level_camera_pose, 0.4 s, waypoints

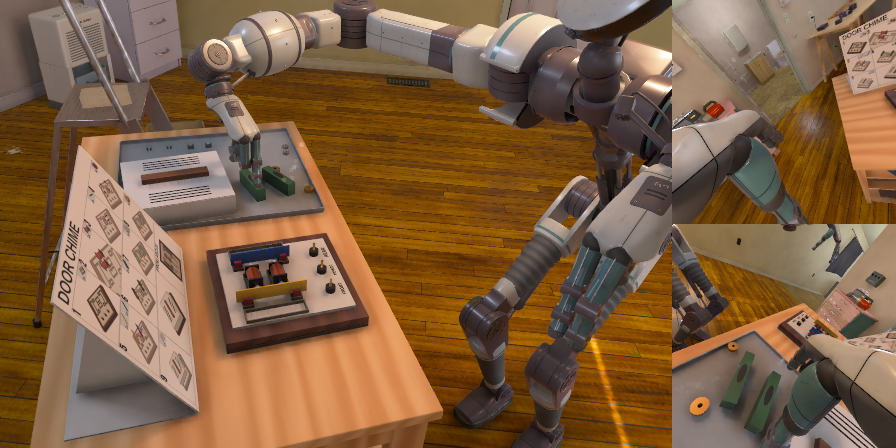R -184 660 1165, 0 100 0, 52 0 -86, 80, tips 22 -11 153, 22 125 154, 8 54 93. L 324 438 494, 0 100 0, 72 0 70, 119, tips 22 14 152, 30 -130 154, 6 -130 154. Base. Camera 732, 3 57 82, 100 -5 0
R454665541500600500552500414080t500500500i500500500m500500500 L581609373500600500572500570119t500500500i500500500m500500500 B500500500

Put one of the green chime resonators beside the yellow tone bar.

R457667543500600501551500414081i500501500
